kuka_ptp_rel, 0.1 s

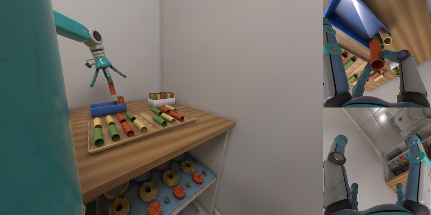R joints 147 53 -123 89 143 -82 -47, 450 -178 347, 0 0 -100, 0 100 0, 126, tips 0 -73 123, 72 0 123, 0 72 123, -72 0 123. L joints 97 121 -107 76 -64 73 55, 310 736 175, 25 -2 -97, 8 100 0, 24, tips 0 19 123, 92 0 112, 0 -18 123, -91 0 113. Torso joints 332. Base. Head 50 17. Camera 138 72 217, 61 74 -30, 77 -64 0

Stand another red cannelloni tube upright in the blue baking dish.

R: PTP_REL {A1 -0.10, A2 -0.07, A3 0.00, A4 -0.14, A5 0.01, A6 -0.02, A7 -0.07}
L: PTP_REL {A1 -0.72, A2 -1.68, A3 -0.23, A4 -1.31, A5 -0.08, A6 1.18, A7 0.41}
L: GRIP(22.6)
